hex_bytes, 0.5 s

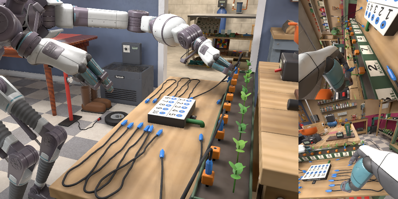R -146 215 664, 39 77 51, 81 -1 -59, 50, tips 22 10 154, 21 106 154, 9 55 93. L 316 274 948, 81 54 -25, 18 17 97, 0, tips 25 -42 134, 27 -68 136, 9 -56 79. Base. Camera 409, 0 37 93, 100 0 0

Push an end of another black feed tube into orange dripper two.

8008008008008008009378008008008008008008008008007F67F181E8057F981FFFF7EE8628357E079F8498007F47F4800800800
